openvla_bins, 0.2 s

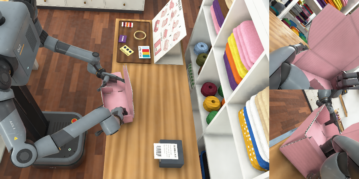R -68 165 1243, 38 44 81, -18 -83 53, 11, tips 17 35 122, 25 62 123, 6 63 123, -14 63 121. L -122 4 1340, 14 86 -48, -99 11 -10, 96, tips 17 37 106, 32 -131 106, 6 -131 107, -21 -131 104. Base. Camera 1991, 5 -55 -83

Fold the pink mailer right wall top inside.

128 128 128 129 129 127 0 128 128 128 128 128 128 128 128 128 128 128 128 128 128 128 128 128 128 255 128 128 128 128 128 128 128 128 128 128 128 128 128 128 128
